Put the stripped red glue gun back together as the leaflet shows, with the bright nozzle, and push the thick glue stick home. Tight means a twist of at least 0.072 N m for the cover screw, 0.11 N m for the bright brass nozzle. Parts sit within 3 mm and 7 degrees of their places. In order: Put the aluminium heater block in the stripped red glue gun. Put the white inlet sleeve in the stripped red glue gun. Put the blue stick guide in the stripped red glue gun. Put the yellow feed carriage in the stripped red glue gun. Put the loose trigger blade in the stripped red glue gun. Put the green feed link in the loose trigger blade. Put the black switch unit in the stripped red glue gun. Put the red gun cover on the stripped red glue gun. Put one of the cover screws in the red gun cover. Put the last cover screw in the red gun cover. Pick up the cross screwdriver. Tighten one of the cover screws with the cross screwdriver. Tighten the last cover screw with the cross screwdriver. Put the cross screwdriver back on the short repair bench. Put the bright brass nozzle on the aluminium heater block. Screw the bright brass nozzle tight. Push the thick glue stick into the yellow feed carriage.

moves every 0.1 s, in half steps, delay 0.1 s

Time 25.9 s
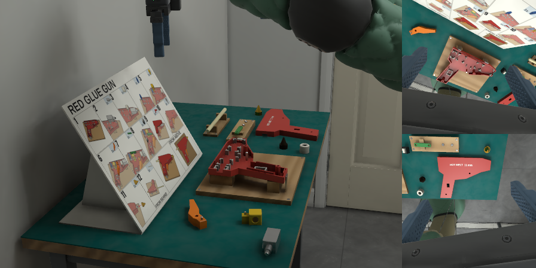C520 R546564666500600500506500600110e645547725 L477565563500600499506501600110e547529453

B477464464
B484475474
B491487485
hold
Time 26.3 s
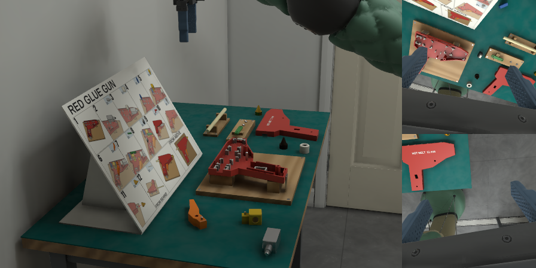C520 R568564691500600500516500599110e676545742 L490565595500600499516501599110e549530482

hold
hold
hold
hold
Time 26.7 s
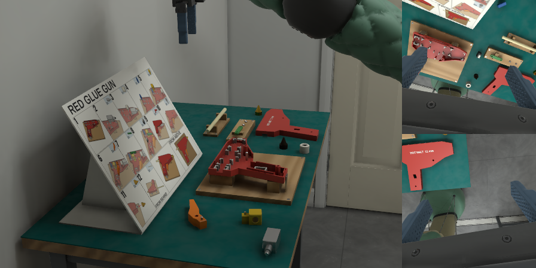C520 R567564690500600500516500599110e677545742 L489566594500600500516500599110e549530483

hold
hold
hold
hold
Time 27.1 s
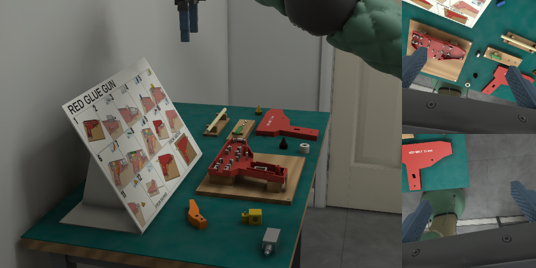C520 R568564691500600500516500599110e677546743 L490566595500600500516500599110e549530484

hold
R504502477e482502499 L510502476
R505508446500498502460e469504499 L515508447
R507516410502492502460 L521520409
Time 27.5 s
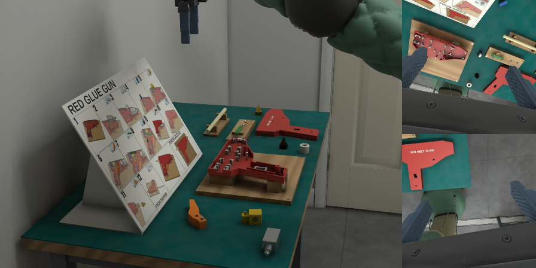C520 R568565688500600500516500599110e676546742 L491567591500600499516501599110e549530482

R509522385503486504460 L526530388
R509528373503480508460e462468480 L530538375e516526392
R509534373502476510474e458462477 L531540375e522528391
R508534371502472510500e451456472 L534540377e526532390
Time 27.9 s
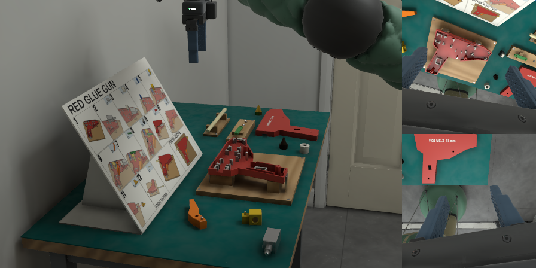C520 R569571664496600502504498600050e669542740 L496574568500600500516500599110e553533459

R505536371500472510500e442454467 L532542379e529538394
R499536372500472510500e434454460 L530544377e533542397
R496536371500470510500e425452454 L531546375e539546396
R494536369500472510500e418452447 L531546375e544548399
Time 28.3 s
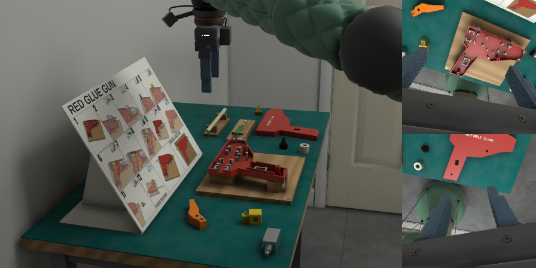C520 R569579637488599502484496599050e659532733 L502584542500600500516500599110e561540434

R494536367500472510500e413452442 L531546375e546550401
R492538368498470511500e405454433 L531548375e553554404
R488536368498470513500e402458427 L532550377e558554409
R484538371498472511500e399464422 L531550385e559556417
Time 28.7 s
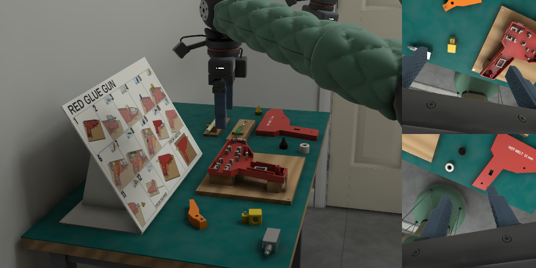C520 R568587610481598499464494593050e643521721 L509594516500600500516500599110e573550411

R482538371496472511500e396470416 L529550396e555554428
R479538374496472511500e398476412 L521544423
R477538374496472511500e397484408 L512532453
R475540374494472511500e398492404 L507516481
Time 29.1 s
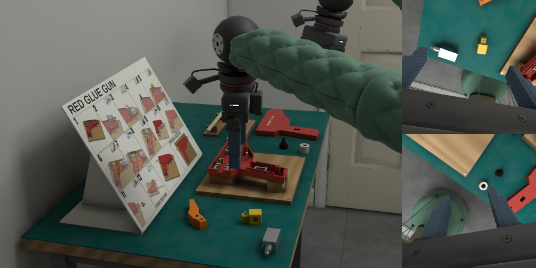C520 R564596582475597493447492584050e623513704 L513605496500600500516500599110e585561395

R473538375494470511500e400500401 L503504495
R471538377494472511500e402508401
R467540376493472509500e404518399
R465538376493472509500e408524402
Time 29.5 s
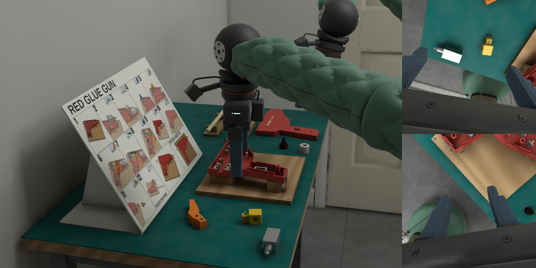C520 R558605555470594484431491572050e603511683 L514607494500600500516500599110e587563393

R461538377493472509500e411534404
R457538376491470510500e414542401
R456540382491472510500e421548408
R454540382491472510500e424556410
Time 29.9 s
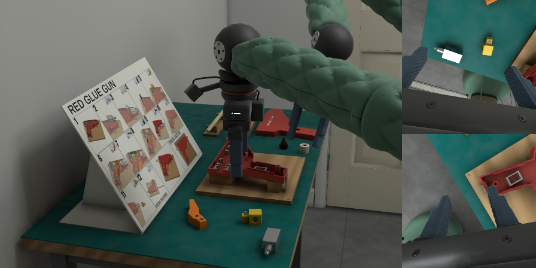C520 R549614529470592474418489556050e586516662 L514607494500600500516500599110e587563393

R451540380491472510500e426564409
R448540383490472510500e431572414
R446540385489472508500e433578416
R445542392491478508500e439580415
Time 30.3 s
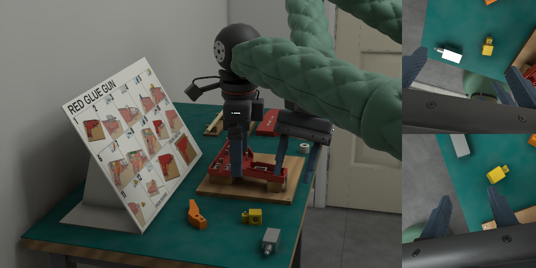C520 R539624504472588462409487539050e572527644 L514607494500600500516500599110e587563393

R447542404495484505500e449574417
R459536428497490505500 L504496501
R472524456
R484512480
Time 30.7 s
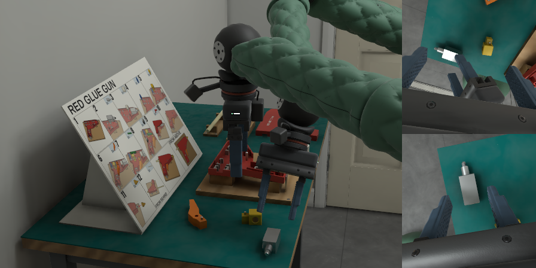C520 R530632485474586457405486530050e563539628 L514607494500600500516500599110e587563393

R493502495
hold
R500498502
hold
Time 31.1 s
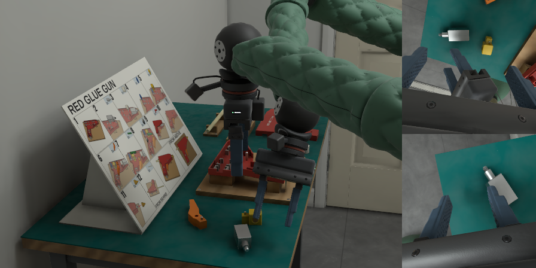C520 R528634484473586456406486530050e562541625 L514606494500600500516500599110e587562393

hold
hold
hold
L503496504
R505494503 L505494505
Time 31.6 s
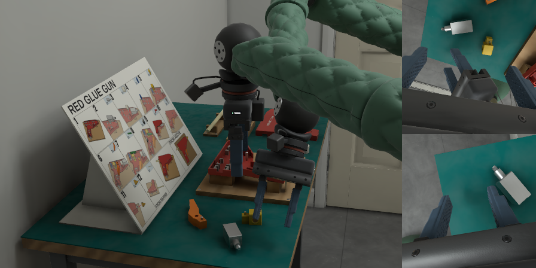C520 R528634484473586456406486530050e562541625 L514606494500600500516500599110e587562393

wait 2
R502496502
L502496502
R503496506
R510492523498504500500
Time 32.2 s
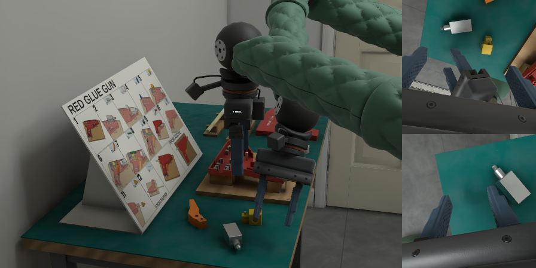C520 R528633484473586456406486530050e562541625 L514606495500600500516500599110e587562393

R520486543498512500500 L502498500500496500500
R530474570496534501500 L497504494500486500500
R537464587494556499500 L492512489500472500500
R540464603492572501500e525468554 L492522487500448500500
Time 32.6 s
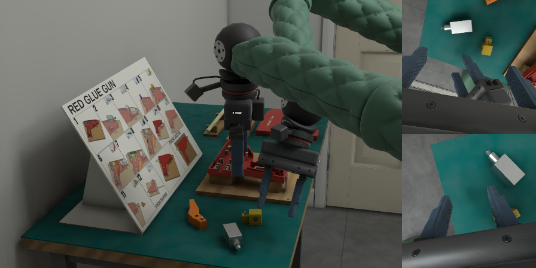C520 R531631492468585458410486541050e565535631 L514607494500600500512500599110e587563393

R541472609490578502500e519486554 L492530489500428500460
R538484617490582504500 L493540493500416500460e498506500
R537490624493584505500 L495542495500410500460e496508501
R540496627493586507500 L499542494500406502460e496510501
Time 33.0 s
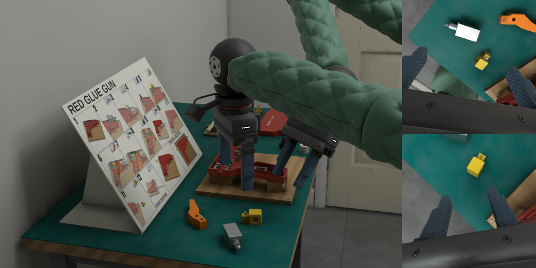C520 R540626515448582476445490583050e573526642 L511614492501600500464500593104e588564392

R540502629493588507500 L499544494498406502467e494510501
R540506629495588509500 L497542496500406500500e492508503
R541510631497586509500 L496542499500406500500e490510504
R543512631499586508500 L497544496500408500500e490514504
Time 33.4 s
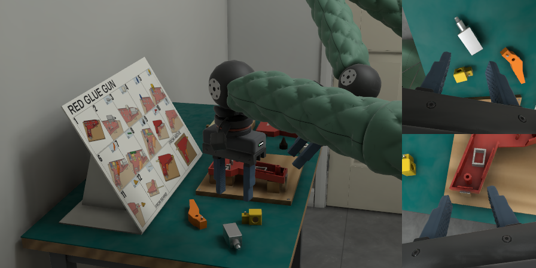C520 R547626542438578508505494600050e579518646 L511623490500600500413500549049e588566391

R545514632502588510500 L500540498500414500500e492508503
R546516630502588510500 L502534498500434500500
R550518627504586510500e498508514 L502526500500456502500
R547522622505580507500e497510521 L502516502500476502500
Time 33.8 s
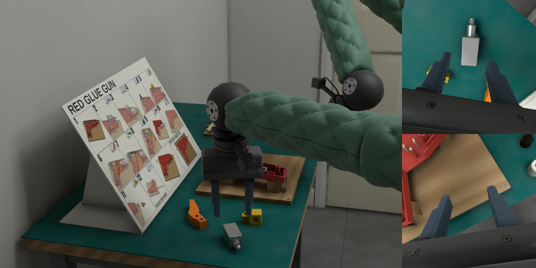C520 R556629569449574543562498578050e581515648 L510632489500600500400500491049e588567391

R542522606505566505500e496514525 L502504502500492500500
R533520577505542503500 L502498502500498500500
R523518551502520502500
R510510525
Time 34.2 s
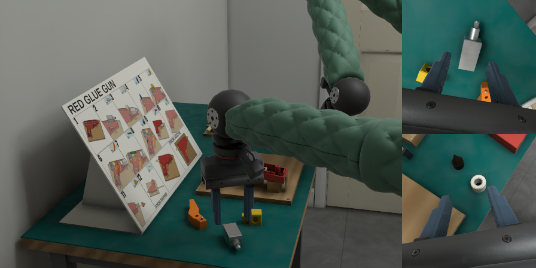C520 R565634591471571564591500542050e582516654 L510635489500600500402500480049e588568391

R504502511500504500500
R503500504
hold
hold
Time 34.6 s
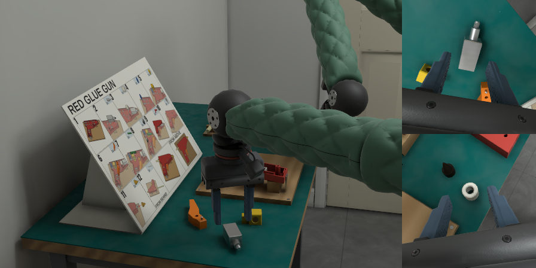C520 R566636594473571565592500538050e582518656 L510635489500600500402500480049e588568391

hold
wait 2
R502498500
hold
hold
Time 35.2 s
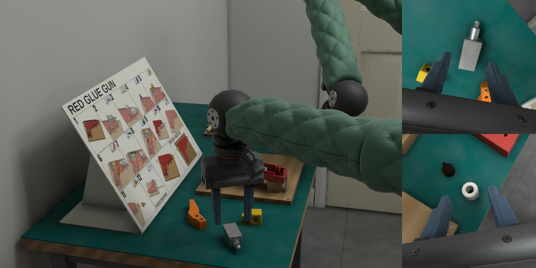C520 R566636594473571565592500538050e582518656 L510635489500600500402500480049e588568391

hold
L500510502500500500486
L500524502500498500500
L500530502
L502526502
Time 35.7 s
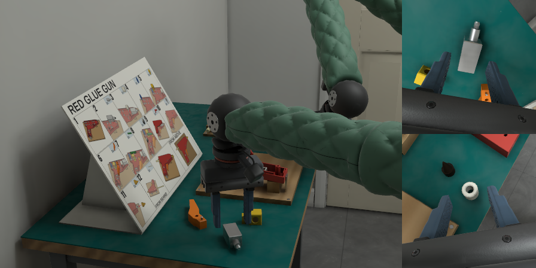C520 R566636594473571565592500538050e582518656 L510638490500600500402500480042e587569391

L502514502
L502504502
hold
L502498502498500500478
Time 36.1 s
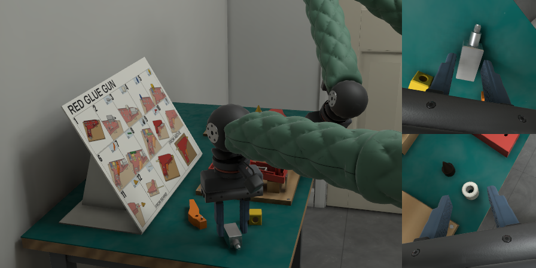C520 R566636594473571565592500538050e582518656 L509642490500600500402500479035e587570391

hold
L502496502500500500500
L502496500
hold
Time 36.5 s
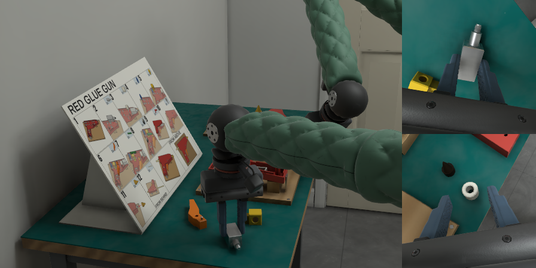C520 R566636594473571565592500538050e582518656 L510642490500600500402500479025e587570391

hold
hold
L502478502
L503458504
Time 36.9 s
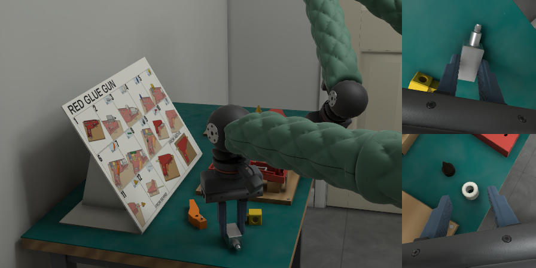C520 R566636594473571565592500538050e582518656 L510642489500600500402500479025e587570391

L505450515500496500500
L506456534500486500500e479478522
L506462562500462500500e462464541
R502498502 L509464588500438500500e449458555
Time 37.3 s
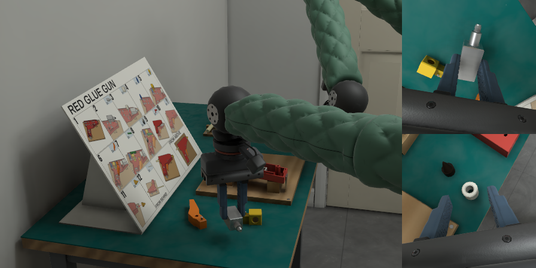C520 R566636594473571565592500538050e582518656 L510633494500600500404500472025e586567392

L509468600498420500500e440456567
L512472606500412500500e441452573
L512474607500408500500
L512474607500406500500
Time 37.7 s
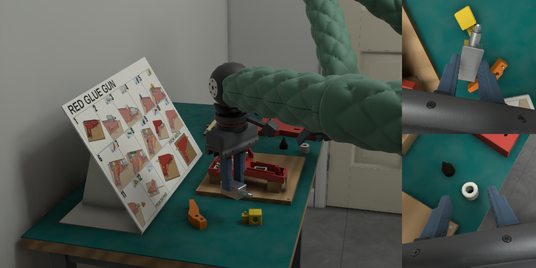C520 R566636594473571565592500538050e582518656 L512628515500600500436500423025e576557405

L512478606500408502500e448454586
L510480608500408502500e451450592
L510480608502408500500e455454593
L513482609502408500500e458456598
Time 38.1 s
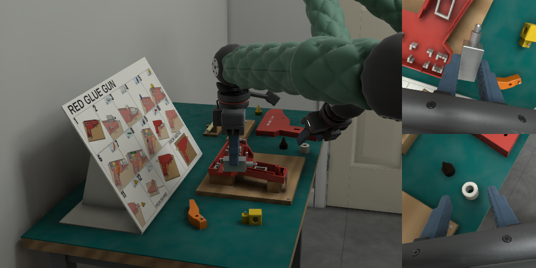C520 R566636594473571565592500538050e582518656 L514624538500600500498500400025e566545422

L512484607500408500500e463456602
L512484606500408500500e467456605
L513488609500406500500e468456613
L510494608500410502500e473460614
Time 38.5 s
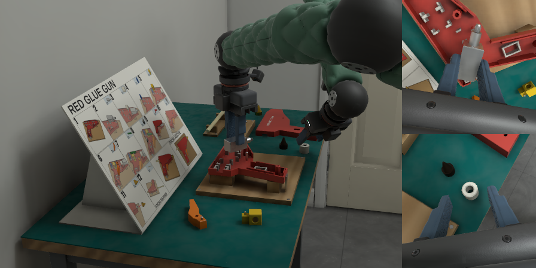C520 R566636594473571565592500538050e582518656 L516621560500600500561500421025e559534443

L512502604500418502500e476470612
L509510590500432500500e480482599
L508518561500456500500
L506520535502478500500
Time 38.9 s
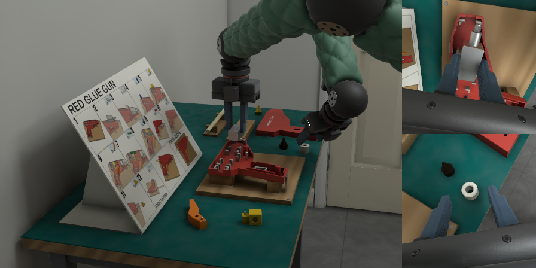C520 R566636594473571565592500538050e582518655 L517623581500600499594500465025e555526466

L505516515
hold
hold
hold
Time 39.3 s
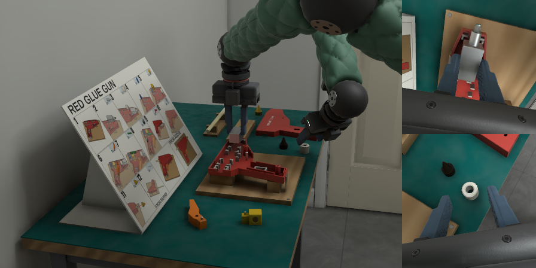C520 R566636594473571565592500538050e582518655 L518626584500600500595500470025e554526471

L502498502
hold
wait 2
L502496500
L502496498
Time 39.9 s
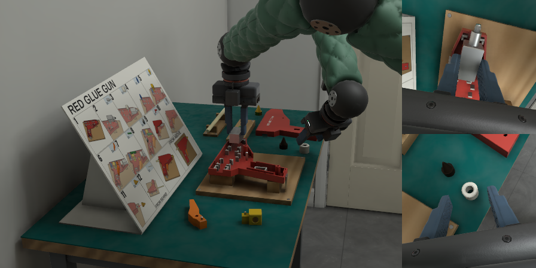C520 R566636594473571565592500538050e582518655 L518626584500600500595500470025e554526471

hold
hold
hold
L502500502500498502500
L502504502
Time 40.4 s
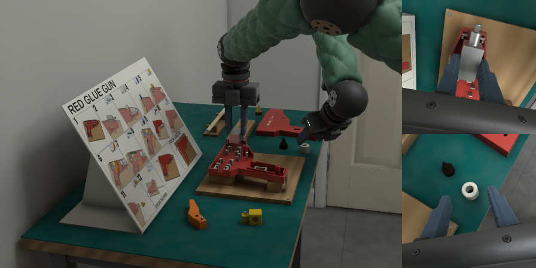C520 R566636594473571565592500538050e582518655 L518626583500600500595500470025e554526471

L502506502500498500500
L502508502
L502508502
L502508500
